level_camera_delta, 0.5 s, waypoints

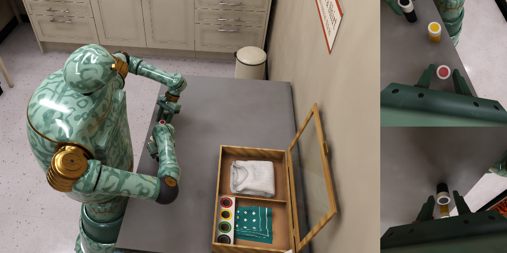R -151 1213 1000, -17 94 30, -88 -1 -47, 46. L -146 1214 1198, -36 85 -39, -74 -1 67, 46. Base. Camera 1261, -1 72 69, 100 1 0

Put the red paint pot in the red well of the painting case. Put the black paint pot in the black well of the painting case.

R501499500500500500488 L500501500500500499489 B500500500
